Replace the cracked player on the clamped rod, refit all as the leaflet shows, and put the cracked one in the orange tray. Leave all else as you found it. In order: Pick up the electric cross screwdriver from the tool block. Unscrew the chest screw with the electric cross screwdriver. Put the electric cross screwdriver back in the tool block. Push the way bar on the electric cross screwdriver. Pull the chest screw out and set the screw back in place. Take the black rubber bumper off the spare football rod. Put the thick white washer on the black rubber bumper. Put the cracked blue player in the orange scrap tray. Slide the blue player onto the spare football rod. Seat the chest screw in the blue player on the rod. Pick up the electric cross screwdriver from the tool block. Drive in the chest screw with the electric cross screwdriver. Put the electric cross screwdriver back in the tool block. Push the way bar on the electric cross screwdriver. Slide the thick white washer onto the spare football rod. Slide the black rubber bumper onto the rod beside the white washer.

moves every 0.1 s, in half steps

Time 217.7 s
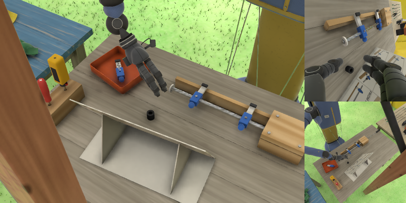C550 R494732466547576454533437430054t500456677i515532678m485533678e449649615

R495496484492472539500t500512500m500497500
R498498484494472538500i500499500m500499500
R495496484494470538500t500503499i500496499m500496499
R497496482496470538500t500504500i500499500m500499500e507458450
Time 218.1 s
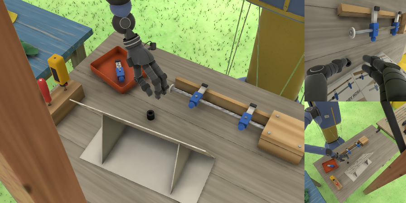C550 R493732463534584458564447445042t500465677i515529678m485529678e450641606

R497494482498470537500t500503499i500499500m500499500e506456452
R497496482498468537500t500506499i500498500m500497500e510460450
R496498485499468536500t500501500i500499500m500499500e511464452
R495494484499468536500t500503500i500498500m500498500e512462453
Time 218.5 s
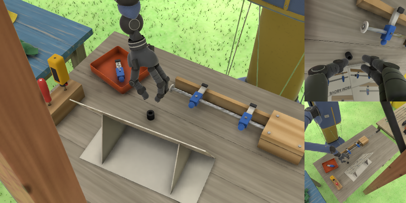C550 R491732459520591463588467466036t500469676i515528678m485527678e452631596

R497496482501468534500t500500501i500502500m500502500
R498500484504468532500
R497498482506468531500
R497504487506472528500
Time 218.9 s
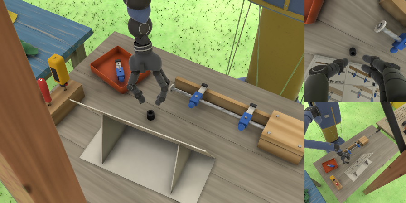C550 R489733455507595469599489489037t500469677i515529678m485529678e455623585

R499510488504478522500
R500518493504484515500
R500520497503490510500
R502518499e503504488
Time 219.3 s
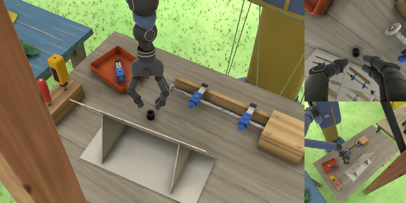C550 R488737454500596471600500500038t500469677i515530678m485529678e458622578

R503516500
R503510500
R504506499
hold
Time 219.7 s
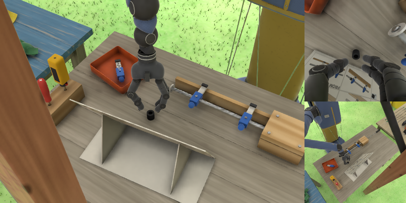C550 R488740454500596471600500500038t500469677i515530678m485529678e458622577

R503498500
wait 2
R503508500
R503520500
R502526499
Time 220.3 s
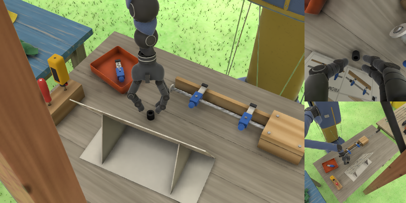C550 R488742454500596471600500500038t500469677i515530678m485529678e458624576

R500526497498498501500
R502524499
R503520500
R503512500
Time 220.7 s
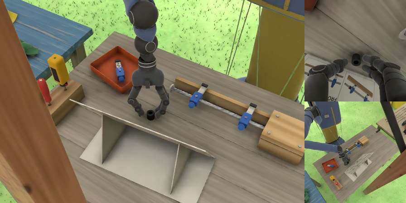C550 R488748453500596471600500500038t500469677i515530678m485529678e458628576

R503506500
R503502500
hold
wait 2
Rt500506499i500496500m500496500
